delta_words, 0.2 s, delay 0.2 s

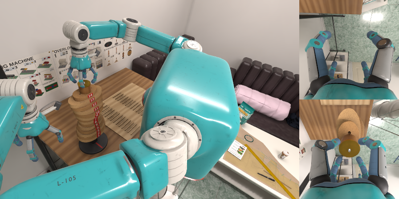R -239 440 596, -1 100 -1, 19 -1 -98, 60, tips 0 -37 123, 37 0 123, 0 37 123, -36 0 123. L -301 501 312, -2 100 1, 98 1 21, 107, tips 0 60 123, 60 0 123, 0 -60 123, -61 0 123. Base. Camera 917, 9 65 76, 99 -13 0

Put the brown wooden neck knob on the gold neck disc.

R right 28 up 33 away 42 ccw 2 open 6t500496500i502500500m500502500r496500500 L right 0 close 1t500500500i500500500m500500500r500500500 B500500500
